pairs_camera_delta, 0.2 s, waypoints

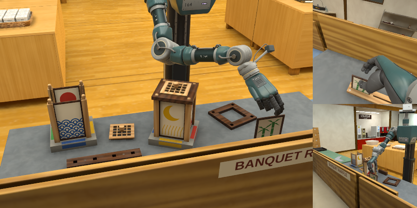R 411 15 1127, 45 76 47, 21 42 -88, 28, tips 15 25 124, 24 68 125, 7 69 125, -10 40 66, -22 39 60. Base. Camera 800, 0 -86 -51

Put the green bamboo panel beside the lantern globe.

position x=-1 y=+2 z=+1 rotation rx=-0.1 ry=+0.1 rz=+0.0 grip=-1 thumb thumb_x=+0 thumb_y=+0 thumb_z=+0 ring ring_x=+0 ring_y=+0 ring_z=-1 little little_x=+0 little_y=+1 little_z=+0 | base forward=+0 left=+0 turn_left=+0.0
